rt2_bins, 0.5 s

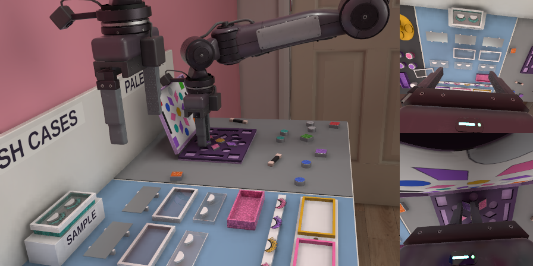R 500 -194 22, 0 0 -100, -2 -100 0, 18. L 469 202 208, 0 0 -100, 0 -100 0, 110. Base. Camera 212 715 391, 29 -89 -35, -96 -29 -7

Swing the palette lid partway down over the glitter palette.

0 128 128 128 128 128 128 179 128 128 128 128 128 128 0 128 128 128
